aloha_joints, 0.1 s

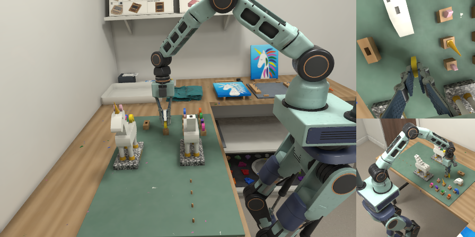R joints 12 48 -14 88 20 48 54, 551 -186 69, 0 7 -100, -100 -2 0, 11. Torso joints 379. Base. Camera 453 825 547, 3 -91 -42, -100 -2 -4
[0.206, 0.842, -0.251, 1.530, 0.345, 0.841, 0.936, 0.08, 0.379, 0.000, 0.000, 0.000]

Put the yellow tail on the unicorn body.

[0.200, 0.772, -0.246, 1.565, 0.315, 0.872, 0.962, 0.05, 0.378, 0.000, 0.000, 0.000]
